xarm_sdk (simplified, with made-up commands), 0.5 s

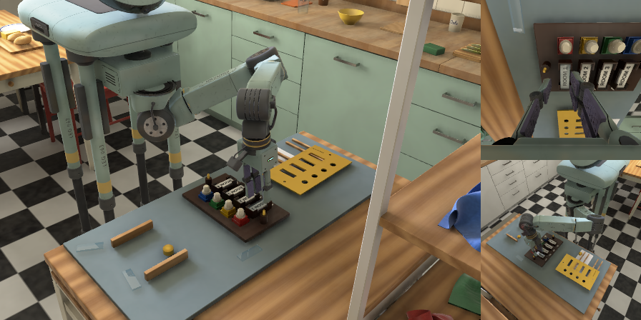R 670 1 94, 0 12 -99, -100 0 0, 34. Base. Camera 1330 -679 770, -62 58 -53, 67 74 1
arm.set_servo_cartesian([670.4, 1.3, 94.3, 179.9, 6.8, -90.2])
arm.set_gripper_position(238)
base.move(0.0, 0.0, 0.0)

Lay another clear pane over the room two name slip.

arm.set_servo_cartesian([731.9, -92.8, 100.0, 179.8, 1.8, -93.0])
arm.set_gripper_position(257)
base.move(-0.1, 0.2, 0.0)
